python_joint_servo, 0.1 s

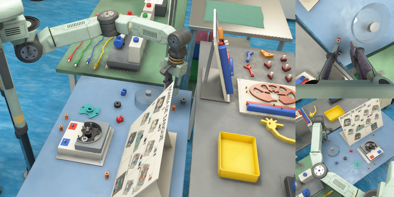R joints 7 100 84 64 83 100 92, 708 -407 103, -1 0 -100, -27 96 0, 31. Torso joints 615. Base. Camera 41 -1254 975, 41 63 -66, 86 -50 6
arm.servo_j([0.127, 1.752, 1.464, 1.123, 1.441, 1.747, 1.598])
arm.gripper.move(0.031)
torso.move(0.615)
base.move(0.000, 0.000, 0.000)

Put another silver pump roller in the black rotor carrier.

arm.servo_j([0.218, 1.728, 1.507, 0.864, 1.491, 1.722, 1.828])
